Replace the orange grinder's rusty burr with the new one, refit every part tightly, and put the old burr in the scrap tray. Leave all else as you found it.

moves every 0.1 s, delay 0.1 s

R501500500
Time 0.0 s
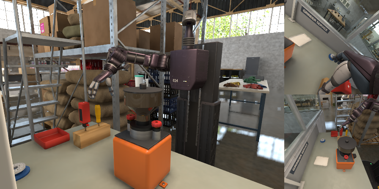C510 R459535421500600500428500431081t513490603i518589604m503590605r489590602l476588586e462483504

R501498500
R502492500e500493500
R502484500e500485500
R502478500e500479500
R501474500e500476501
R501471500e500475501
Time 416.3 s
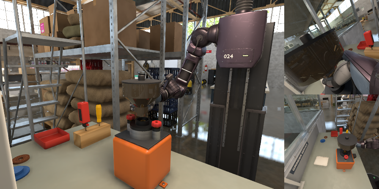C510 R503538382480534408402500521045t513512605i520569605m505569605r491536547l481535543e559536479

R503505498
R505509498
R504508498
R501504499
hold
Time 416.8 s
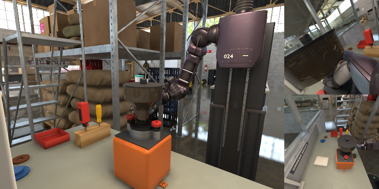C510 R505541381480534408402500521045t512512605i520569605m505569605r491536547l481535543e561537478

hold
R501499501
R502499501
R502500500
R502500499
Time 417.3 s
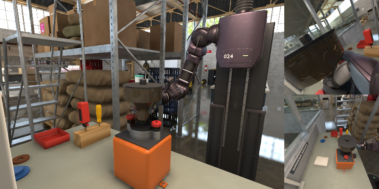C510 R504542382480534408402500521045t512512605i520569605m505569605r491536547l481535543e561537478

R502500499
R502499498
R501500498
hold
R500500499
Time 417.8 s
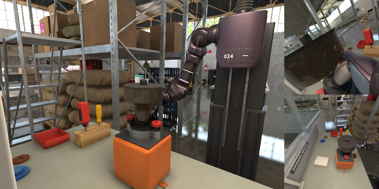C510 R505542381480535408402500521045t512512605i520569605m505569605r491536547l481535543e562537478

R499499500
hold
hold
R501500501
R502500501
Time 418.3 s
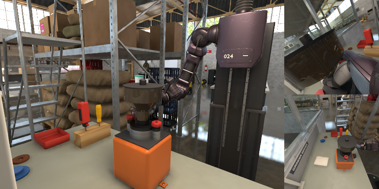C510 R504542381480534408402500521045t512512605i520569605m505569605r491536547l481535543e561537478

R502501500
R501502499
hold
hold
hold
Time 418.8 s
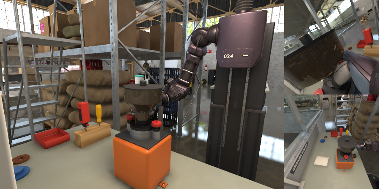C510 R504543381480534408402500521045t512512605i520569605m505569605r491536547l481535543e562537478

R501503499t505531491i498488498
R501506499
R501507500
R501505500
hold
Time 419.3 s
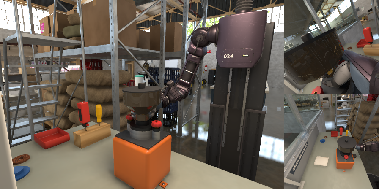C510 R504545381480534408402500521045t514512604i519570605m505569605r491536547l481535543e563538477

Rt501530492i500487499
hold
hold
hold
hold
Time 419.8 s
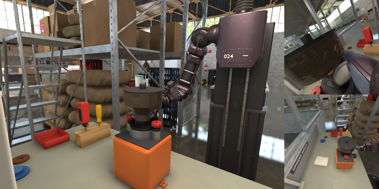C510 R504545381480535408402500521045t512512604i519569605m505569605r491536547l481535543e564538477

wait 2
R501500499t501516497i500493499m500491498
Rt501500500i500500501m500499500
Rt500498500i500502500m500502500
Rt500497500i500504500m500504500
Rt500489500i500510500m500510500r500500501l500500501
Rt501487499i500513499m500513499r500497503l501498504
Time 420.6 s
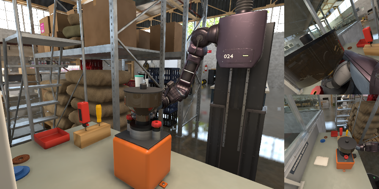C510 R505545381480534408402500521050t512509604i519572606m505571605r491536547l481535543e564538477

Rt501492500m499513499r500499504l500499503
Rt500499500i500501500m499509499r500498504l501499504
Ri500495500r500500505l501499503
Rt500502500m499503500
Rm499501500l500499502
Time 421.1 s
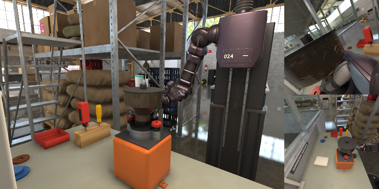C510 R505545381480534408402500521072t512499604i520581605m506585605r491534552l482533548e564538477

Rm499500500r500500502
Rm499499500l500500501
R502500507m499499500
R505498521m499498500e504492523
R508492536e506485537
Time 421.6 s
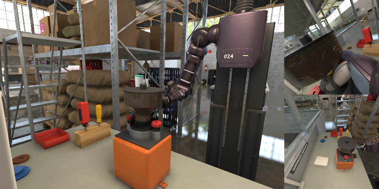C510 R505545383480534408402500521068t513500604i519578605m506584605r491534556l482533550e564537478

R510484546m498498500e508479546
R509479548504497501500t500494500i500506500m500504500e498468553
R505479546511492503500m500502500e480452556
R499482541518488505500e464436554
R495487535523485507500
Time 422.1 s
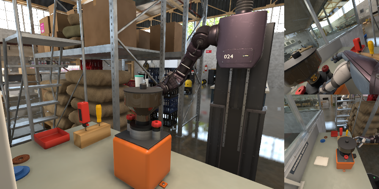C510 R509537408486544411401495514077t513495604i520584605m505585605r491534556l482533550e563522503

R494491529525484507500
R495492524524484506500m501500500e468433520
R497494516517488504500e483456510
R499497507508494502500
hold
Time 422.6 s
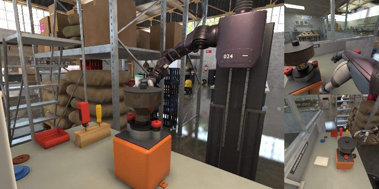C510 R506534422500573432402486485078t513494604i520584605m506585605r491534556l482533550e545489518

hold
hold
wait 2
B499497500
B498491501
B498485503
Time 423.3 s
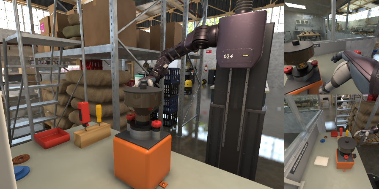C510 R506534422500573432402485484078t513494604i520584605m506585605r491534556l482533550e545487519

B498479506
B498473507
B497467508
B496463510
B496458511
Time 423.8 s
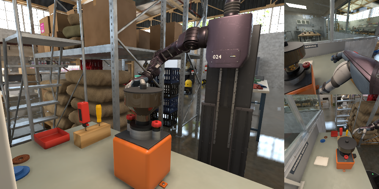C510 R496534429502573432403485482078t513494604i520584605m506585605r491534556l482533550e534487525

B495453512
B495449513
B495447514
B495444514
B495442515
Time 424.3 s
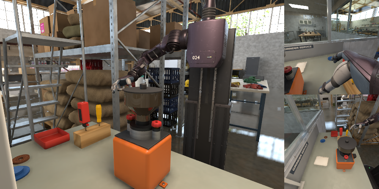C510 R477534442505573432404486477078t513494604i520584605m506585605r491534556l482533550e512487539

B494440515
B494439515
B494439515
B495439516
B495440516
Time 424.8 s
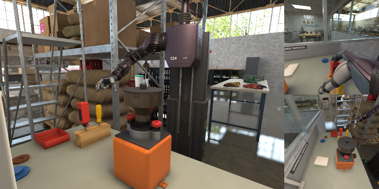C510 R453534455509573432405485472078t513494604i520584605m506585605r491534556l482533550e482487554

B495442515
B494445514
B495448513
B495451513
B496454512
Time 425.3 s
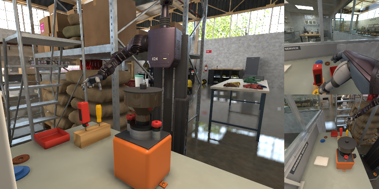C510 R430534466513573433407485467078t513494604i520584605m506585605r491534556l482533550e453488567

B496459511
B497464509
B497469508
B497474506
B498480505
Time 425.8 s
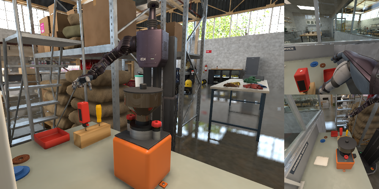C510 R415534473515573434408485463078t513494604i520584605m506585605r491534556l482533550e433488575

B499487503
B499493502
B501495503
B505488512
B512476524
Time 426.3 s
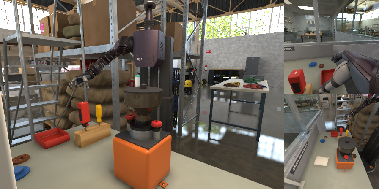C510 R411533474516573434409485462078t513494604i520584605m506585605r491534556l482533550e426488577

B518464536
B522456543
B523455545
B522458542
B518465536
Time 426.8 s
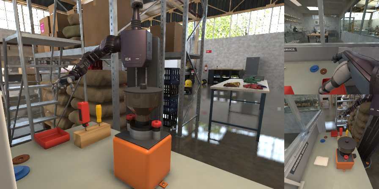C510 R394534457526573437415486449078t513494604i520584605m506585605r491534556l482533550e398487563

B512475525
B506489512
hold
hold
hold
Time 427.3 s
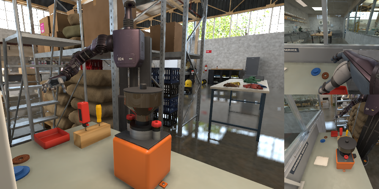C510 R390534449529573439418486444078t513494604i520584605m506585605r491534556l482533550e383488552

hold
hold
hold
hold
hold
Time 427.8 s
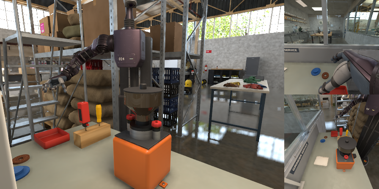C510 R389534449529573438418486444078t513494604i520584605m506585605r491534556l482533550e384487553

hold
hold
R497509490503497503500e494505488
R493518479507494506500e486508474
R490526469510492508500e477504458
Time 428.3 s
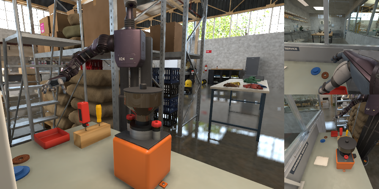C510 R389536447529576441420485441078t513494604i520584605m506585605r491534556l482533550e383488551

R489531465512491509500e472495447
R488529467512491510500e477495449
R488525472510492509500e490507462
R489525472510492509500e500523470
R490528468511491509500e505531466
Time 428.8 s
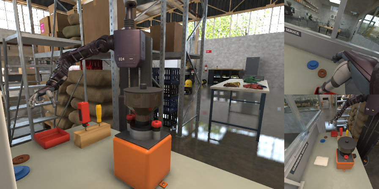C510 R382552431523590462433486427078t513494604i520584605m506585605r491534556l482533550e372490528

R489531464512490510500
R488532462513489511500
R488533462513489511500
R488533463512489511500
R489534466511490510500
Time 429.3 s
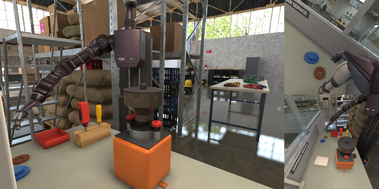C510 R375570413511599487450494414078t513494604i520584605m506585605r491534556l482533550e377505506

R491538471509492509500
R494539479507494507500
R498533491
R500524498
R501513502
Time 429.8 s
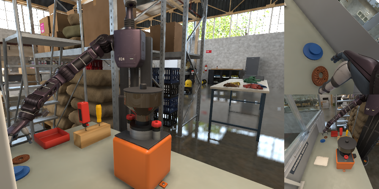C510 R371589402501600501460501408078t513494604i520584605m506585605r491534556l482533550e387514484

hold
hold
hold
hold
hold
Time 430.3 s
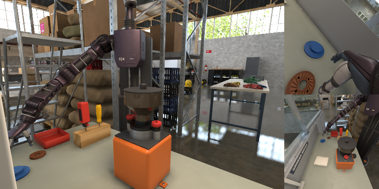C510 R371591402500600500460500408078t513494604i520584605m506585605r491534556l482533550e389515483

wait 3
R502499500
hold
hold
R501499500
hold
R502499500
R511500507
R523500516
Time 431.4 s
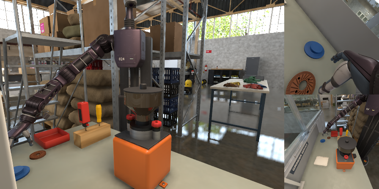C510 R371591402500600500460500408078t513494604i520584605m506585605r491534556l482533550e389515483

R528499520
R528498519
R518499512
R508500505
hold
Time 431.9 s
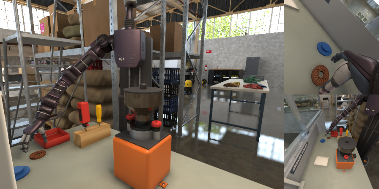C510 R383591411500600500460500408078t513494604i520584605m506585605r491534556l482533550e388518493

hold
hold
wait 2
R502509501t500502500i500499500m500498500
R503519501
R503521501500499501500t500501500
